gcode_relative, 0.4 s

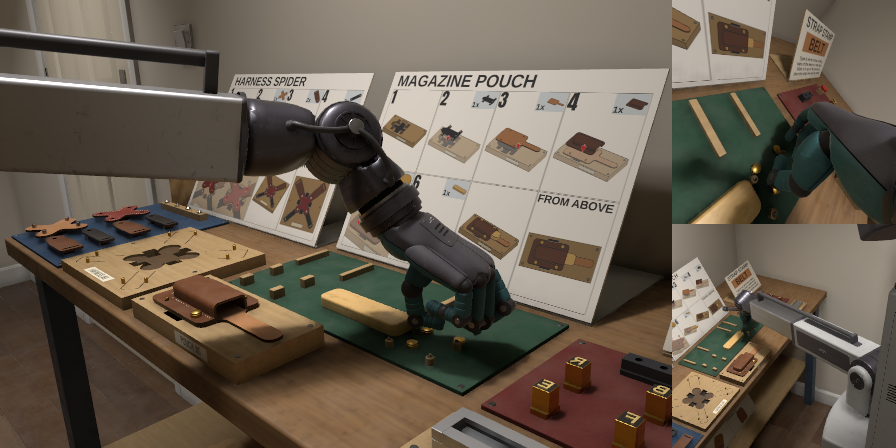R 808 -324 12, 0 1 -100, 53 -85 -1, 9, tips 17 28 104, 18 68 105, 7 36 87, -9 31 78, -18 32 70. Base. Camera 385 -740 306, 54 80 -28, 82 -57 -6

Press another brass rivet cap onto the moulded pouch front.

G91 G1 X3.8 Y-0.3 Z-15.6 A0.0 B0.0 C0.0 S2.1
M100 (thumb) 0.1 5.0 0.0
M100 (index) 0.9 -6.0 -0.3
